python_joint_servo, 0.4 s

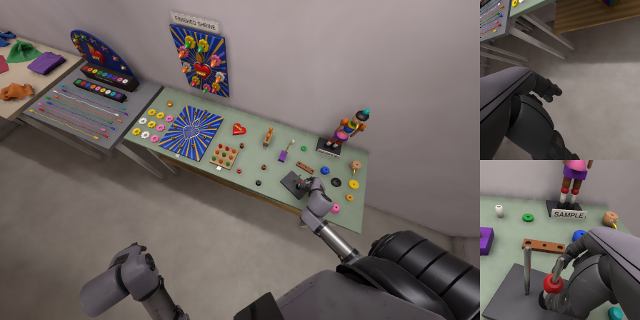R joints -40 17 113 -27 -58 113, 255 -422 85, 35 11 -93, 17 -98 -5, 14, tips 15 26 124, 22 66 126, 5 44 65, -12 43 58, -28 40 52. L joints -15 3 139 -10 -108 -12, 276 329 225, -34 28 -90, -93 1 36, 96, tips 15 12 123, 26 -105 124, 5 -106 125, -16 -106 122, -40 -102 103. Torso joints 577. Base. Head -28 66. Camera 213 -28 887, 36 -19 -91, -47 -88 0
right.servo_j([-0.697, 0.299, 1.978, -0.472, -1.006, 1.973])
right.gripper.move(0.014)
right.move_thumb(0.015, 0.026, 0.124)
right.move_index(0.022, 0.066, 0.126)
right.move_middle(0.005, 0.044, 0.065)
right.move_ring(-0.012, 0.043, 0.058)
right.move_little(-0.028, 0.040, 0.052)
left.servo_j([-0.257, 0.053, 2.435, -0.177, -1.880, -0.209])
left.gripper.move(0.096)
left.move_thumb(0.015, 0.012, 0.123)
left.move_index(0.026, -0.105, 0.124)
left.move_middle(0.005, -0.106, 0.125)
left.move_ring(-0.016, -0.106, 0.122)
left.move_little(-0.040, -0.102, 0.103)
torso.move(0.577)
base.move(0.000, 0.000, 0.000)
head.move(-0.487, 1.150)

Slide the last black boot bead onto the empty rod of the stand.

right.servo_j([-0.754, 0.384, 2.151, -0.403, -1.121, 1.953])
right.gripper.move(0.027)
right.move_thumb(0.015, 0.017, 0.124)
right.move_index(0.023, 0.075, 0.126)
right.move_middle(0.005, 0.044, 0.071)
right.move_ring(-0.012, 0.042, 0.063)
right.move_little(-0.028, 0.038, 0.057)
left.servo_j([-0.257, 0.051, 2.434, -0.178, -1.880, -0.210])
